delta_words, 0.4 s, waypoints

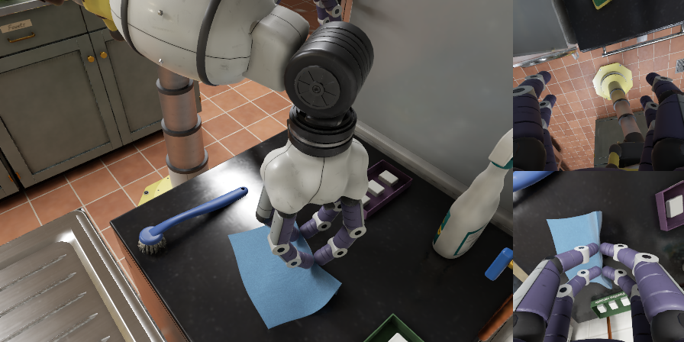R 85 563 396, 0 100 0, 97 0 24, 0, tips 29 -11 234, 29 15 234, -29 20 233, -29 -6 233. L 82 440 898, 0 100 0, -92 0 -39, 202, tips 29 117 235, 29 -117 234, -29 -117 234, -29 117 234. Camera 1467, 0 70 72, 100 0 0

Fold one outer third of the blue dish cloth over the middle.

R right 33 up 52 away 8 tipaway 1 tipright 4 close 1t500506498i500491497m500493497r500507497 L right 0
